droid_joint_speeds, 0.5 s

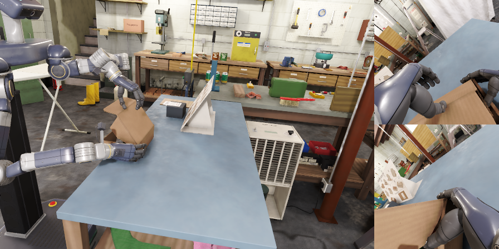R joints 58 31 -70 90 85 -46 31, 532 -57 68, -2 97 -24, 99 -1 -15, 96, tips 18 -7 123, 21 106 124, 4 106 126, -13 107 122, -28 105 102. L joints 17 99 -77 97 58 -90 74, 514 -3 221, 12 -1 -99, -99 7 -12, 43, tips 15 -18 124, 21 -75 125, 4 -76 125, -12 -76 122, -27 -78 110. Torso joints 511. Base. Camera 826 -991 575, -6 92 -38, 99 9 7

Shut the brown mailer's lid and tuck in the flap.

[0.01, -0.01, -0.01, 0.02, -0.03, 0.01, 0.02, 0.00, 0.000, 0.000, 0.000, 0.000, 0.000, 0.000, 0.000, 0.000, 0.000, 0.000, 0.000, 0.000, 0.000, 0.000, 0.000, 0.01, 0.04, 0.07, 0.07, 0.03, -0.07, 0.03, 0.61, 0.000, -0.001, 0.002, 0.000, 0.000, 0.000, 0.000, 0.000, 0.000, 0.000, 0.000, 0.000, 0.000, 0.000, 0.000, 0.000, 0.000, 0.000, 0.000]
